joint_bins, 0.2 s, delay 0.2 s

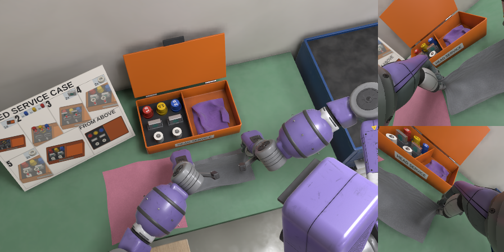R joints 117 29 -126 121 46 -69 115, 433 -72 59, -8 1 -100, 99 -12 -8, 0, tips 16 42 124, 24 50 126, 7 48 126, -10 43 56. L joints 64 48 -62 119 36 -78 56, 458 140 57, -7 1 -100, -99 12 7, 0, tips 15 -40 125, 23 -49 125, 3 -47 126, -13 -47 122. Torso joints 493. Base. Camera 69 255 1300, 39 -13 -91, -38 -93 -3

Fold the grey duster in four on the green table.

122 127 128 115 131 137 120 0 128 128 128 128 128 128 128 128 128 128 128 128 128 122 127 114 129 133 122 0 128 128 128 128 128 128 128 128 128 128 128 128 128 128 128 128
